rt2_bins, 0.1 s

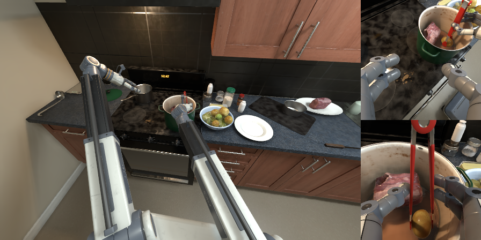R 776 86 186, 89 -4 -46, 3 -99 13, 29, tips 0 -22 147, 12 23 147, -12 25 148. L 711 387 333, 47 -54 -70, -71 -70 8, 60, tips 0 39 145, 12 -38 147, -12 -38 147. Camera 42 13 740, 72 10 -69, 14 -99 0

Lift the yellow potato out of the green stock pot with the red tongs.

0 129 129 125 126 132 127 223 128 128 128 128 128 128 128 128 128 128 128 128 128 128 128 134 128 128 128 128 128 128 128 128 128
